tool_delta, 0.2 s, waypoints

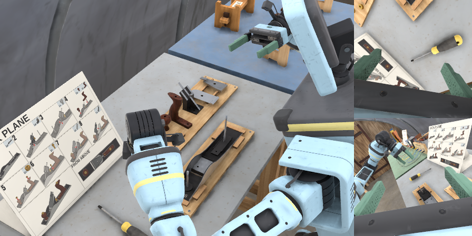R 205 680 1153, -76 15 -63, -58 27 77, 110. L -93 820 801, -10 95 30, -3 30 -95, 110. Base. Camera 1025, 0 63 78, 100 0 0

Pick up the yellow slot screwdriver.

R500501500500500500500 L493509529492503521500 B500500500
